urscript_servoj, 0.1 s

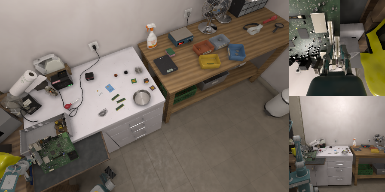R joints -2 8 122 -29 25 47, 499 -25 86, 46 -19 -87, 37 93 0, 19. Base. Camera -203 -488 1161, 38 -33 -87, -73 -68 -6
servoj([-0.0307, 0.1400, 2.1341, -0.5000, 0.4309, 0.8167])
rq_move(187)
set_base([0.000, 0.000, 0.0000])

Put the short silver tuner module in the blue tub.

servoj([-0.0192, 0.1592, 2.1311, -0.5090, 0.4116, 0.8180])
